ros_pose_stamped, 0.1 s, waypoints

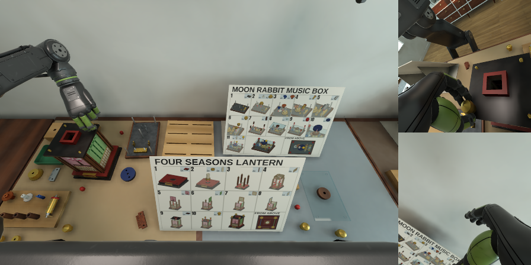R 530 -290 571, -1 0 -100, 100 0 -1, 96, tips 15 -12 123, 21 106 124, 4 106 125, -13 107 122, -28 104 102. L 459 377 214, 0 -1 -100, 87 50 0, 20, tips 16 -28 125, 24 -65 126, 6 -62 125, -10 -43 56, -22 -42 51. Base. Head 0 55. Camera 97 -1 682, 57 0 -82, 0 -100 0
right_pose: {position: {x: 0.5299, y: -0.2904, z: 0.5711}, orientation: {x: -0.707, y: -0.708, z: 0.002, w: 0.002}}
right_gripper: {position: 0.0960}
right_thumb: {thumb_x: 0.0150, thumb_y: -0.0121, thumb_z: 0.1231}
right_index: {index_x: 0.0211, index_y: 0.1057, index_z: 0.1242}
right_middle: {middle_x: 0.0040, middle_y: 0.1064, middle_z: 0.1253}
right_ring: {ring_x: -0.0125, ring_y: 0.1067, ring_z: 0.1216}
right_little: {little_x: -0.0281, little_y: 0.1044, little_z: 0.1022}
left_pose: {position: {x: 0.4590, y: 0.3769, z: 0.2138}, orientation: {x: 0.502, y: 0.865, z: -0.003, w: 0.004}}
left_gripper: {position: 0.0204}
left_thumb: {thumb_x: 0.0156, thumb_y: -0.0279, thumb_z: 0.1246}
left_index: {index_x: 0.0241, index_y: -0.0646, index_z: 0.1256}
left_middle: {middle_x: 0.0058, middle_y: -0.0620, middle_z: 0.1254}
left_ring: {ring_x: -0.0104, ring_y: -0.0427, ring_z: 0.0557}
left_little: {little_x: -0.0222, little_y: -0.0421, little_z: 0.0506}
base: {forward: 0.0000, left: 0.0000, turn_left: 0.000}
head: {pan: 0.001, tilt: 0.960}

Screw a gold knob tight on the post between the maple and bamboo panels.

right_pose: {position: {x: 0.5294, y: -0.2892, z: 0.5716}, orientation: {x: -0.707, y: -0.708, z: 0.002, w: 0.002}}
right_thumb: {thumb_x: 0.0149, thumb_y: -0.0120, thumb_z: 0.1231}
right_index: {index_x: 0.0211, index_y: 0.1056, index_z: 0.1243}
right_ring: {ring_x: -0.0126, ring_y: 0.1067, ring_z: 0.1216}
left_pose: {position: {x: 0.4588, y: 0.3780, z: 0.2134}, orientation: {x: 0.494, y: 0.869, z: -0.002, w: 0.004}}
left_gripper: {position: 0.0352}
left_thumb: {thumb_x: 0.0158, thumb_y: -0.0228, thumb_z: 0.1245}
left_index: {index_x: 0.0239, index_y: -0.0700, index_z: 0.1255}
left_middle: {middle_x: 0.0059, middle_y: -0.0710, middle_z: 0.1254}
left_ring: {ring_x: -0.0104, ring_y: -0.0417, ring_z: 0.0597}
left_little: {little_x: -0.0222, little_y: -0.0411, little_z: 0.0536}
head: {pan: -0.002, tilt: 0.958}
